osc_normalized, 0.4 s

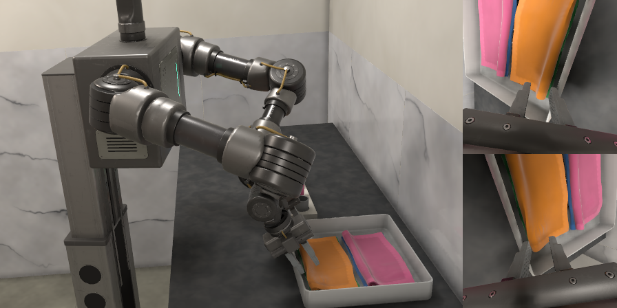R 468 -167 80, 49 7 -87, 86 14 50, 32. L 441 6 79, 49 7 -87, -86 -13 -50, 32. Base. Camera 433 -1333 855, -11 92 -38, 99 10 -5

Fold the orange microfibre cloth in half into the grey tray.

[-0.054, -0.004, 0.159, -0.017, 0.166, 0.004, 0.22, -0.058, -0.010, 0.161, -0.019, 0.166, 0.007, 0.23, 0.000, 0.000, 0.000]
